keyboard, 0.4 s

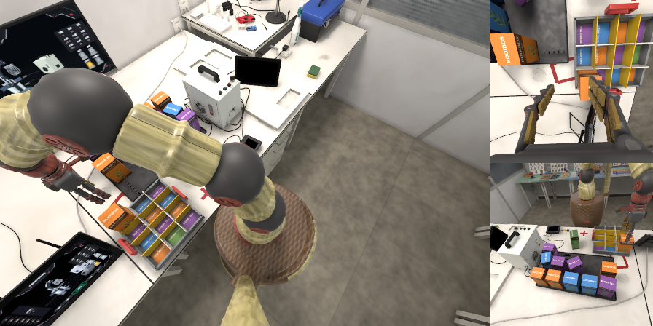R -553 703 234, -1 100 -1, 79 0 -61, 74. Base. Camera 955, 0 89 45, 100 0 0

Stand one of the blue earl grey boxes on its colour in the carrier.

> a35 f2 w108
